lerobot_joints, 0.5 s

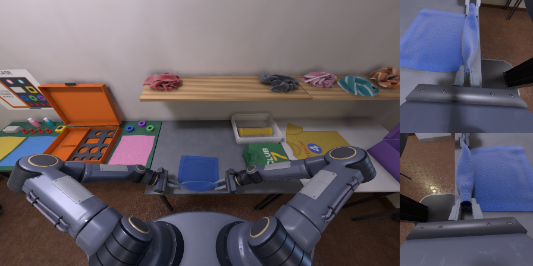R joints 48 60 29 123 -1 16 -119, 329 -97 21, -1 75 -66, 100 1 0, 23. L joints 55 58 31 120 -5 22 -118, 334 133 21, 1 -76 -65, -100 -1 0, 10. Torso joints 521. Base. Head 0 48. Camera 51 0 773, 67 0 -74, 0 -100 0
{"right_j1.pos": 47.7, "right_j2.pos": 59.6, "right_j3.pos": 29.0, "right_j4.pos": 122.9, "right_j5.pos": -0.6, "right_j6.pos": 16.0, "right_j7.pos": -118.7, "right_grip.pos": 21, "left_j1.pos": 54.8, "left_j2.pos": 58.3, "left_j3.pos": 31.1, "left_j4.pos": 120.4, "left_j5.pos": -4.6, "left_j6.pos": 22.4, "left_j7.pos": -118.3, "left_grip.pos": 9, "t1.pos": 521.1, "forward.pos": 0.0, "left.pos": 0.0, "turn_left.pos": 0.0, "pan.pos": 0.1, "tilt.pos": 47.9}

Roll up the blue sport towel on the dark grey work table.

{"right_j1.pos": 47.6, "right_j2.pos": 59.7, "right_j3.pos": 28.9, "right_j4.pos": 122.7, "right_j5.pos": -0.6, "right_j6.pos": 16.1, "right_j7.pos": -118.5, "right_grip.pos": 9, "left_j1.pos": 54.6, "left_j2.pos": 58.3, "left_j3.pos": 31.0, "left_j4.pos": 120.4, "left_j5.pos": -4.6, "left_j6.pos": 22.2, "left_j7.pos": -118.2, "left_grip.pos": 5, "t1.pos": 521.0, "forward.pos": 0.2, "left.pos": -0.1, "turn_left.pos": 0.0, "pan.pos": 0.3, "tilt.pos": 47.9}
